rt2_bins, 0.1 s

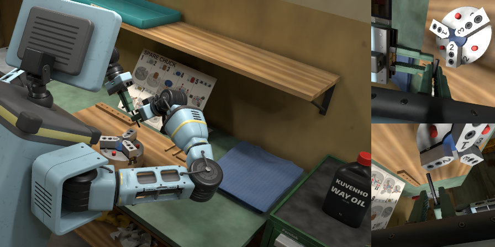R 499 -13 179, 0 77 -64, -100 -1 0, 22. L 495 23 201, 0 -64 -77, 0 77 -64, 6. Base. Camera -377 -901 893, 69 52 -50, 65 -75 11

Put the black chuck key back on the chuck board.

0 128 128 128 128 128 128 204 128 128 128 128 128 128 255 128 128 128
